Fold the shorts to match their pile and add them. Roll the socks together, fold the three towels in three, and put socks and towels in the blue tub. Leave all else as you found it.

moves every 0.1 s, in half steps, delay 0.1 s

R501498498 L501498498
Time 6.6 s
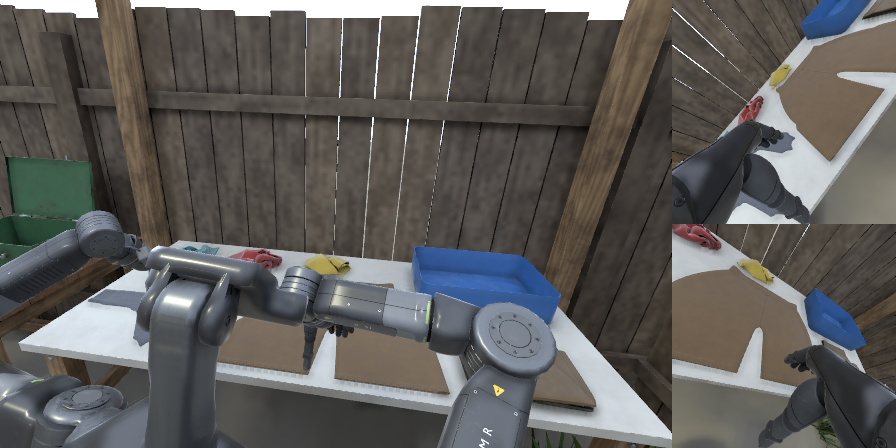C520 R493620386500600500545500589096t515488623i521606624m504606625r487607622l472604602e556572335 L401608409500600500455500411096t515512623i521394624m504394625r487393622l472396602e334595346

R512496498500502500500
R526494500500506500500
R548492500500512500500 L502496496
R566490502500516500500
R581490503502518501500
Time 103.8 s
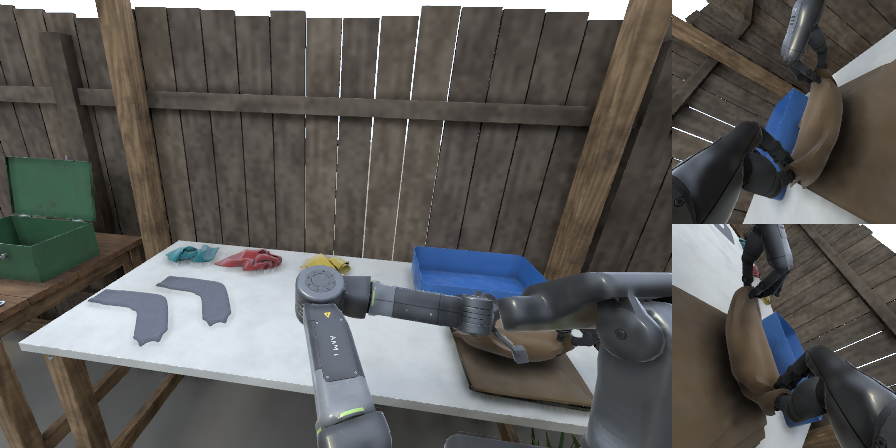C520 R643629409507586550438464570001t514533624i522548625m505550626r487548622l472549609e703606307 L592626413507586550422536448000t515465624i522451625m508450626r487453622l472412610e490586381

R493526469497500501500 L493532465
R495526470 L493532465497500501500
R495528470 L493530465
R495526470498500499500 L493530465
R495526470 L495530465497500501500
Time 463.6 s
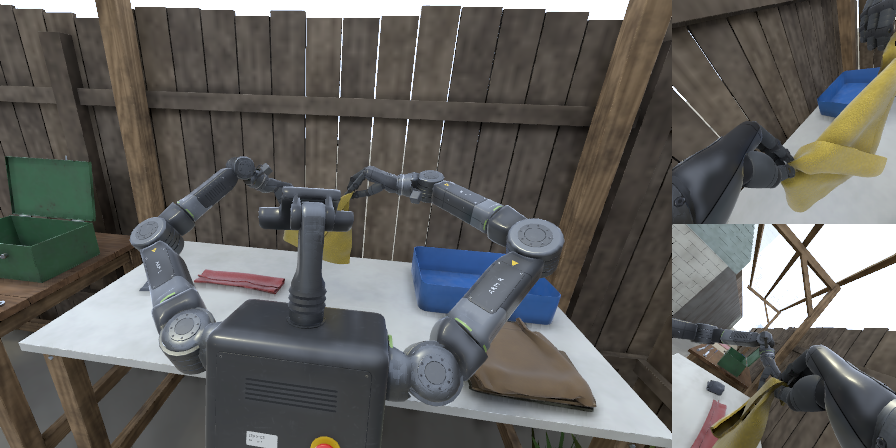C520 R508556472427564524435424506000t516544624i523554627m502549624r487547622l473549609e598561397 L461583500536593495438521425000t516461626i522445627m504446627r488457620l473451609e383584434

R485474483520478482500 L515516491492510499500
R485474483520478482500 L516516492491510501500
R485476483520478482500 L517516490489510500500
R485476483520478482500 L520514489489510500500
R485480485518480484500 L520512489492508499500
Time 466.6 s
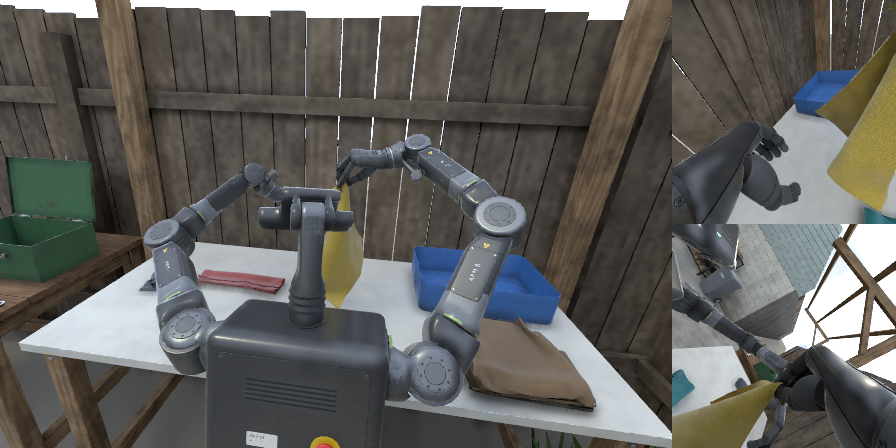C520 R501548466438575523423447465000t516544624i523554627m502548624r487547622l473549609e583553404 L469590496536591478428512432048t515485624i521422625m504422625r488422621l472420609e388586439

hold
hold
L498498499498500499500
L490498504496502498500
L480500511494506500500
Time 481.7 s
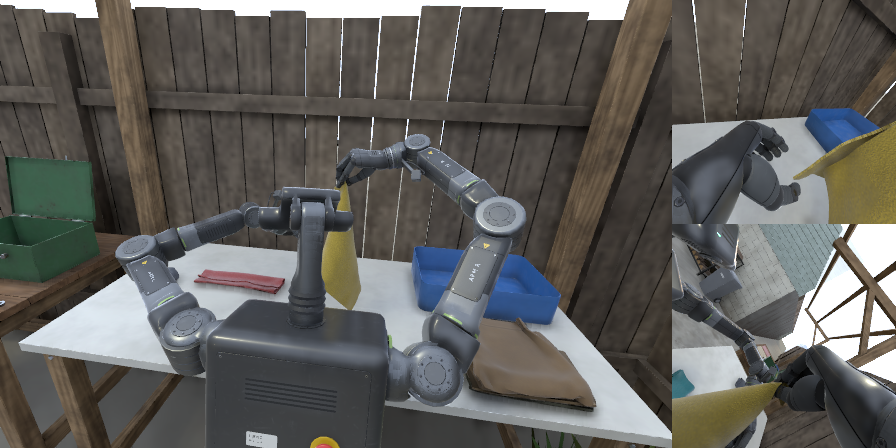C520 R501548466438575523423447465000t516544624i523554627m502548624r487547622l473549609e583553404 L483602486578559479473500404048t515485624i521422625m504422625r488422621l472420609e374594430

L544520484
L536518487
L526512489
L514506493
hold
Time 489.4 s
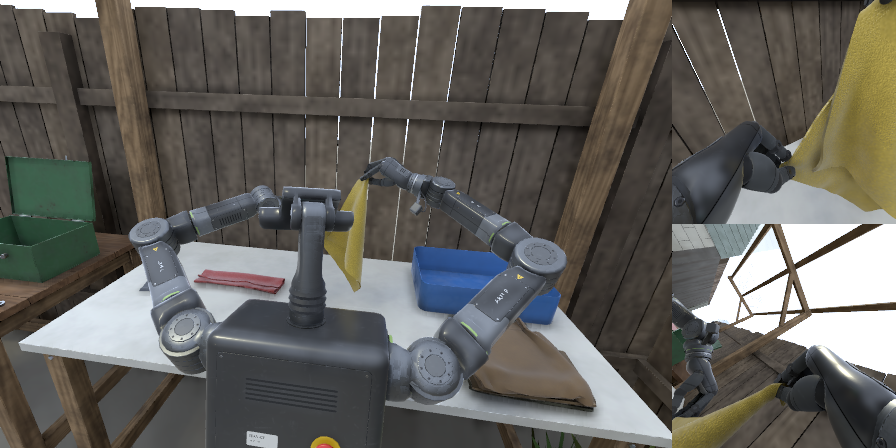C520 R521549489431537562448415493000t516544624i523554627m502548624r487547622l473549609e605574399 L481596500554583509470530409000t517461624i524449626m502453626r487453621l472451609e382584433

R515506521498518506500 L494486519514500512500
R515506521498518504500 L494488519515500511500
R516508524497520503500 L493488521513498510500
R514508523497520503500 L492486520515498511500
R514508523495520502500 L492484520515500511500
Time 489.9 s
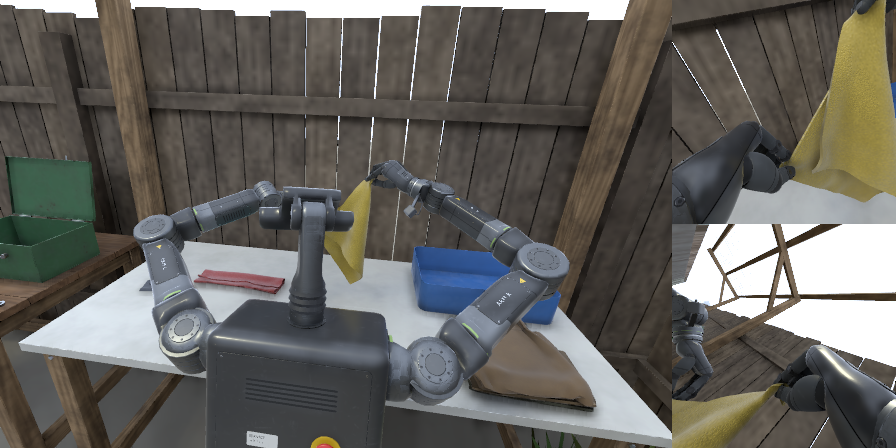C520 R526552496442536573452412505000t516544624i523554627m502548624r487547622l473549609e606577399 L480593507545587520467538414000t517461624i524449626m502453626r487453621l472451609e385581435

R514510523496520500500 L493484521515500511500
R514510523494520500500 L494486519513500510500
R514514523494520500500 L493488521512500512500e514486504
R514512523494520500500 L493488521514500512500
R513514525493520497500 L493486521515500511500
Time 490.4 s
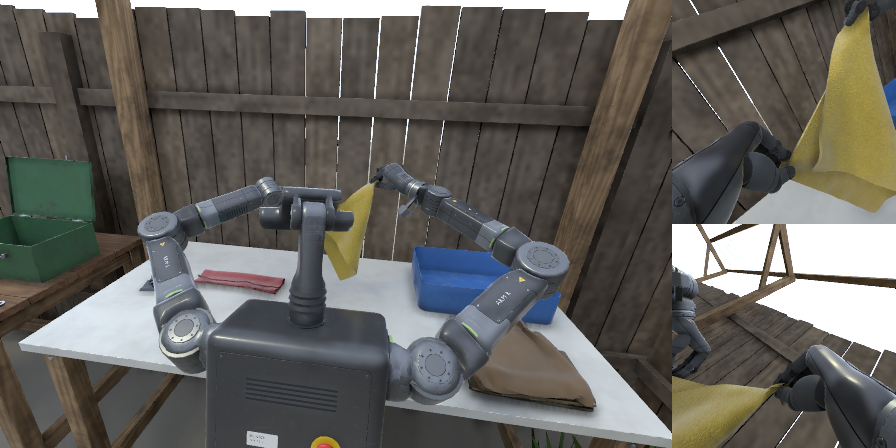C520 R529555502453539579454413516000t516544624i523554627m502548625r487547622l473549609e606576399 L478590512538588530463544418000t517461624i524449626m502453626r487453621l472451609e387579435

R513514525492520494500 L495486522515500511500
R512516524492520494500 L495486522515498511500
R513516527492520494500 L494486524515498511500
R511518526489518495500 L493486523513500510500
R511518526489518495500 L494488524513500510500
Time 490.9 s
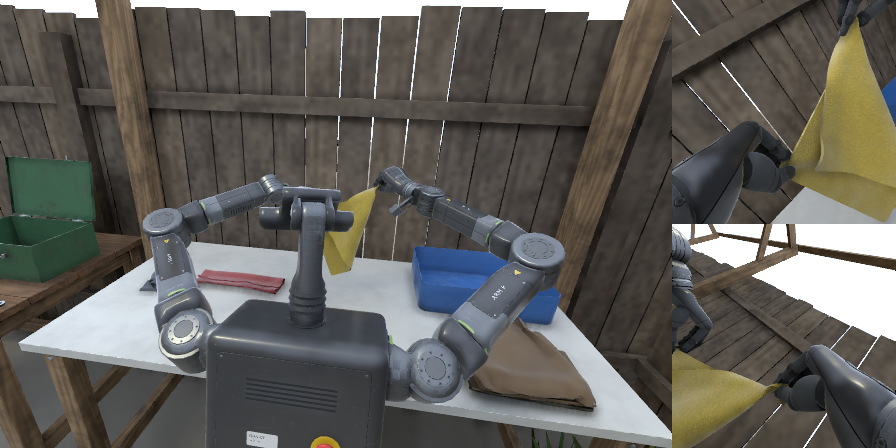C520 R533560510468546583455416530000t516544624i523554627m502549625r487547622l473549609e603570399 L476587519529586541459550424000t517461624i524449626m502453626r487453621l472451609e390578436

R511520526488518493500 L494488524515500511500
R513522527489518491500 L495486522515500511500
R510522528487518490500 L494484524515500511500
R510524528486518492500 L496486524513500510500
R508524527486518492500 L498486525514498512500
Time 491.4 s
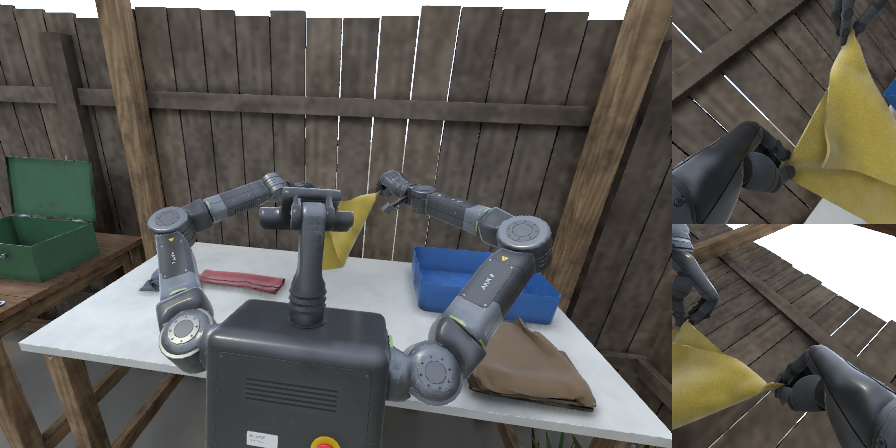C520 R537567518485558580456424547000t516544624i523554627m502549625r487547622l473549609e592558400 L475584527520583552453555431000t517461624i524449626m502453626r487453621l472451609e393577438

R510526528484518491500 L499486523514498512500
R510528528484518491500 L499484523515500511500
R508526527484518491500e430462516 L499486523513500510500
R507526525484516491500e433470520 L497488523513500510500
R506520522486514492500e446482521 L500488522511500509500
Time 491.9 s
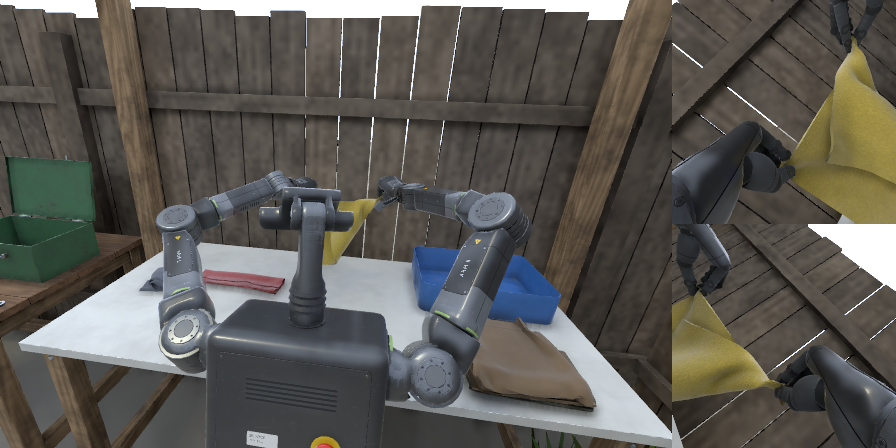C520 R540574525500568574459433562000t516544624i523554627m502549625r487547622l473549609e580550402 L475581533513578561448558437000t517461624i524448626m502453626r487453621l472451609e396576440

R506516518489510495500e466496520 L500490515510500506500
R505516513491508496500e476504520 L500492511507498505500
R504510506e486504514 L500494506506500502500
R502504501e494504508
Re500504504
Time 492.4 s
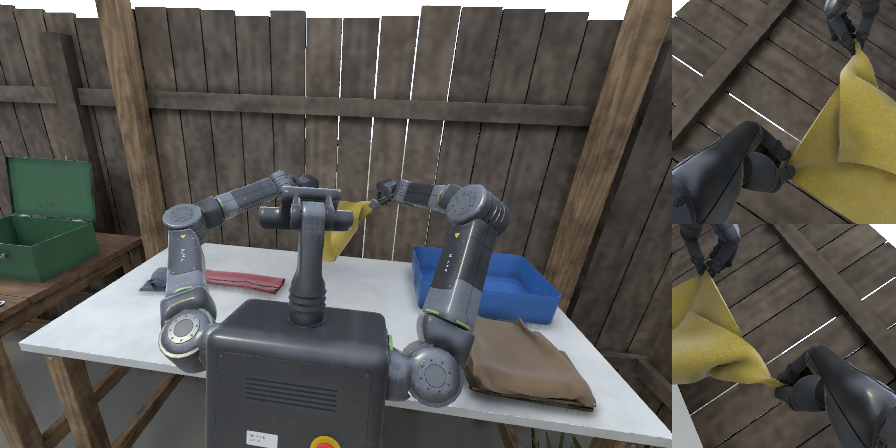C520 R541579529508574567462441571000t516544624i523554627m502549625r487547622l473549609e571547406 L475579538509574567445559441000t517461624i524448626m502453626r487453621l472451609e399576441

hold
hold
hold
hold
hold
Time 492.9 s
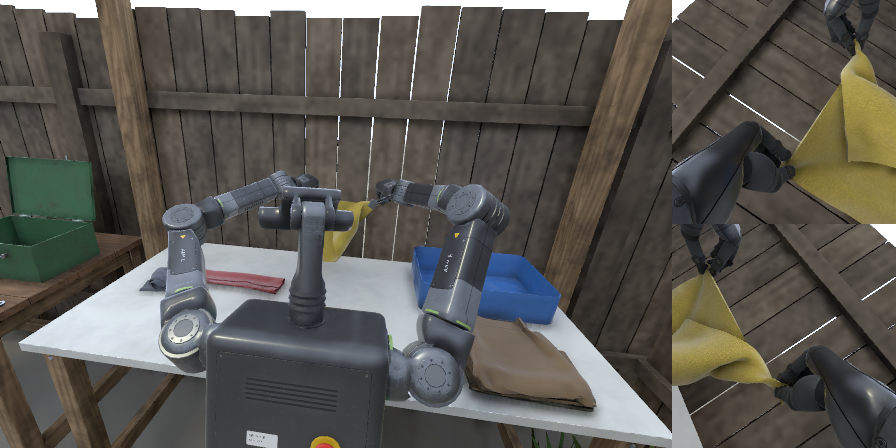C520 R541579529509574567462440571000t516544624i523554627m502549625r487547622l473549609e572547406 L475579538509574567445560441000t517461624i524448626m502453626r487453621l472451609e399576441

hold
hold
hold
hold
hold
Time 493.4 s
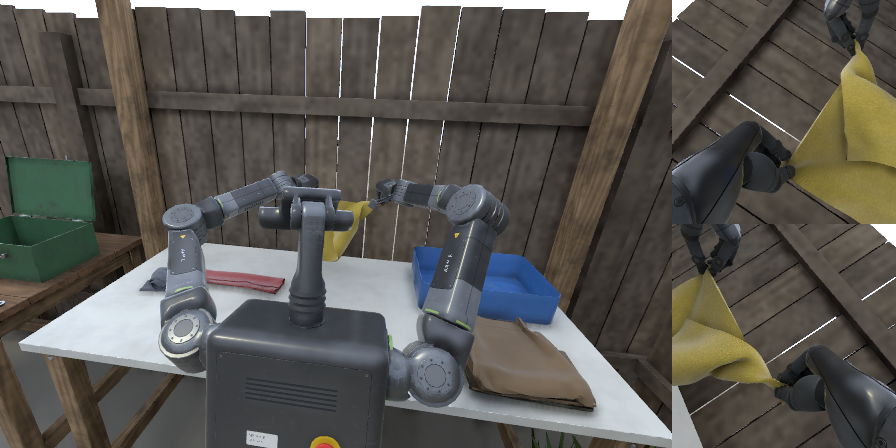C520 R541579529509574567462440571000t516544624i523554627m502549625r487547622l473549609e572547406 L475579538509574567445560441000t517461624i524448626m502453626r487453621l472451609e399576441

hold
hold
hold
hold
hold
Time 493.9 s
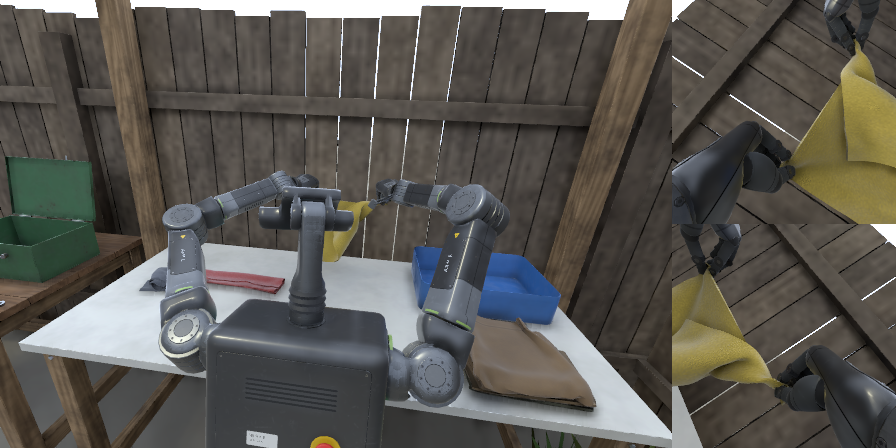C520 R541579529509574567462440571000t516544624i523554627m502549625r487547622l473549609e572547406 L475579538509574567445560441000t517461624i524448626m502453626r487453621l472451609e399576441

hold
hold
hold
hold
hold
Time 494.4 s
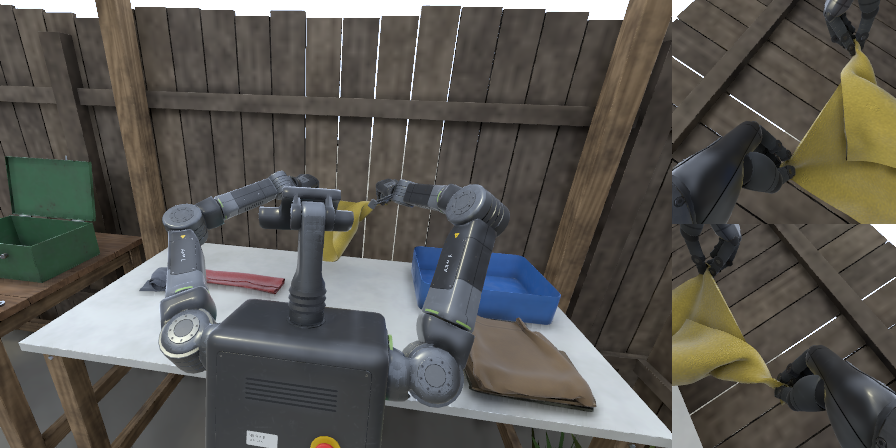C520 R541579529509574567462440571000t516544624i523554627m502549625r487547622l473549609e572547406 L475579538509574567445560441000t517461624i524448626m502453626r487453621l472451609e399576441

hold
hold
hold
hold
hold
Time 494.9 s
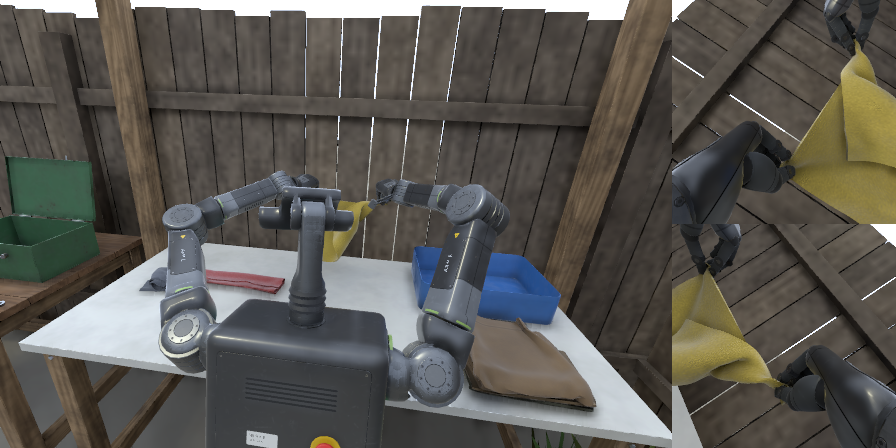C520 R541579529509574567462440571000t516544624i523554627m502549625r487547622l473549609e572548406 L475579538509574567445560441000t517461624i524448626m502453626r487453621l472451609e399576441

hold
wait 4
R502500494500500506500e512510503
R503500493500498511500e524516504 L499498497
R505500489500498511500e527516503 L503498499499502502500
R504498486e522512498 L504498502
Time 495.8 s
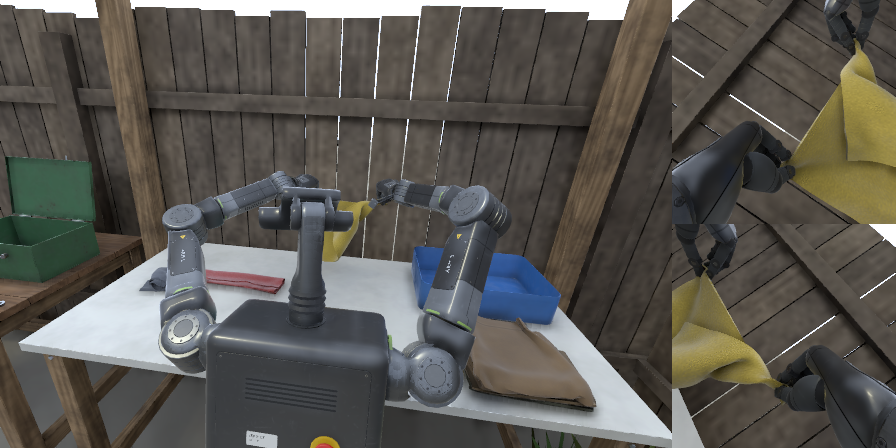C520 R541579529506574567464439571000t516544624i523554627m502549625r487547622l473549609e574549406 L475579538509574567445560441000t517461624i524448626m502453626r487453621l472451609e399576441

R502496484499498502500e519510497 L504500502500504504500
R501496483e519508495 L505502504500504504500
R498494480500496500500e520506493 L507500505500506504500
R497496475501496498500e521506491 L508502506500506504500
R498494473502494496500e522506490 L511504505502508505500
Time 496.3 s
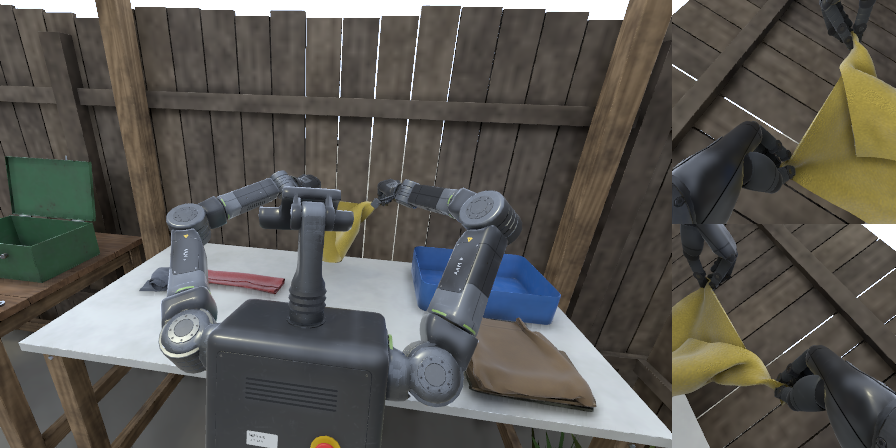C520 R541578525503575567464439570000t516544624i523554627m502549625r487547622l473549609e580551404 L476580539508574566441557444000t517461624i524448626m502453626r487453621l472451609e402576442

R494494472500494496500e520506489 L512504507501508507500
R493492471501494492500e518504488 L510504508501508507500
R491494470502492490500e518504488 L512504507501508507500
R489492469504490486500e520506489 L512504507501508507500
R489492469504490484500e521510491 L514504508501510507500
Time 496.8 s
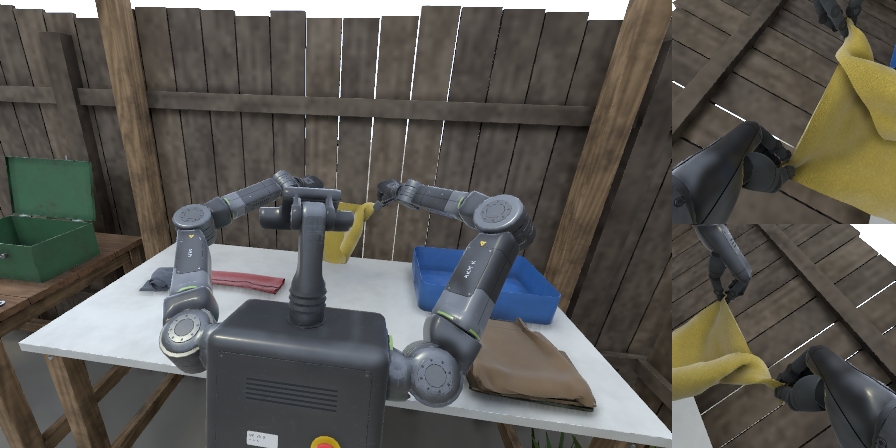C520 R540577519504573568456440567000t516544624i523554627m502548625r487547622l473549609e586552400 L480582542508574567433554448000t517461624i524448626m502454626r487453621l472451609e406576444

R484494470506490481500e520512493 L514506508501510507500
R482494471507488477500e519514495 L514506508501508507500
R481494473508486475500e516512498 L511506509501508507500
R483494473509486473500e513512499 L511504509501508507500
R480494474510486470500e511510500 L512502507501508507500
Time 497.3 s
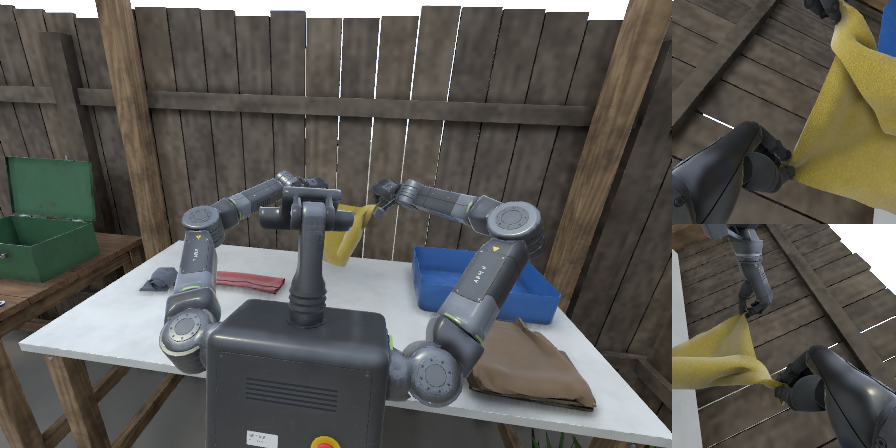C520 R537576513509569572441446559000t516544624i523554627m502548625r487547622l473549609e590554398 L483584544509574566427550453000t517461624i524448626m502454626r487453621l472451609e409578446

R480496476509486467500e509512504 L510506506501508507500
R478496480510484465500e510516508 L510504506501508507500
R479498483512484466500e511520511 L510504506501506507500
R483500484512486466500e509518510 L508502506500506504500
R486498486513486464500e504508506 L507502503500506504500
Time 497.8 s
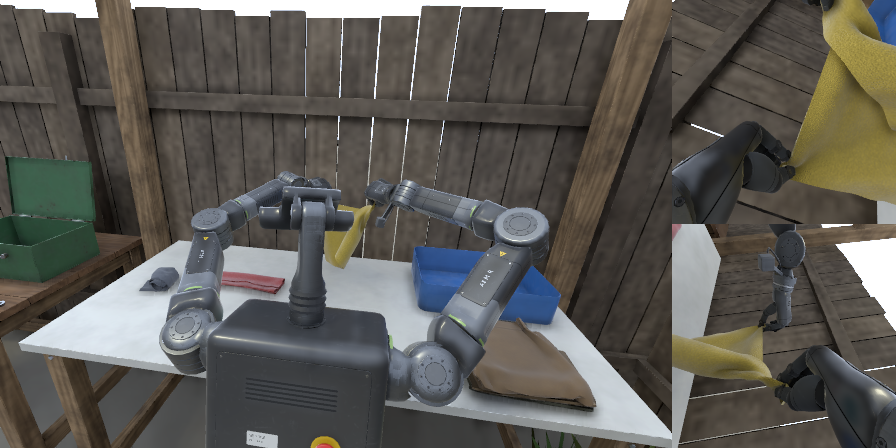C520 R532574508518556581419462544000t516545624i523554627m502548624r487547622l473549609e594558399 L486585547508574567421545459000t517461624i524448626m502454626r487453621l472451609e415581448

R486500488513486464500e502506505 L506500502
R489498491514486467500e502508505 L504500502501502503500
R492500492513486469500e500506504 L502500501501502503500
R496500494513488469500
R496500494513488469500
